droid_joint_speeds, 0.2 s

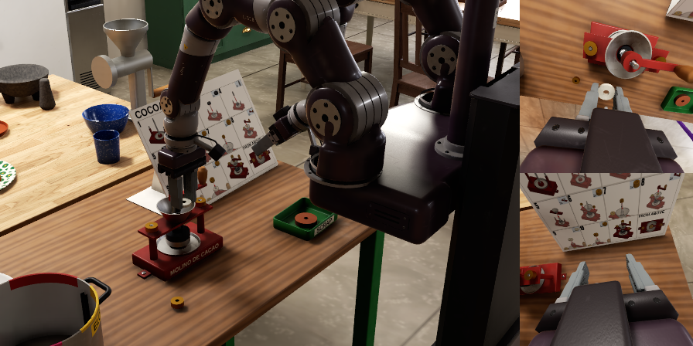R joints -3 32 56 90 0 -44 0, 509 -168 1046, 71 3 -70, 4 -100 0, 70. L joints -4 37 38 79 -2 25 5, 471 166 1046, 1 1 -100, 0 -100 -1, 30. Torso joints 943. Base. Camera -499 1088 1786, 57 -69 -45, -77 -64 0

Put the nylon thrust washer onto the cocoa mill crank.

[0.00, 0.00, 0.00, 0.00, 0.00, 0.00, 0.00, 0.26, -0.22, 0.10, -0.30, -0.29, 0.01, 0.49, 0.21, 0.81, 0.000, 0.000, 0.000, 0.00]
